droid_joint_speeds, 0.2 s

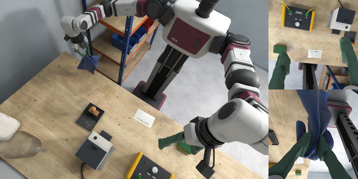R joints 11 66 97 86 -102 112, 376 -442 1079, -4 31 -95, -99 13 8, 7. L joints 101 26 19 -158 108 -151, 624 155 1370, 23 -7 -97, 42 -89 16, 100. Torso joints 923. Camera 769 -4 1821, -45 -10 -89, -52 84 16

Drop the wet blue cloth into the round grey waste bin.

[-0.34, 0.51, 0.26, 0.25, -0.35, -0.14, 0.96, 0.01, 0.00, -0.02, 0.00, -0.01, -0.01, 0.00, 0.000]
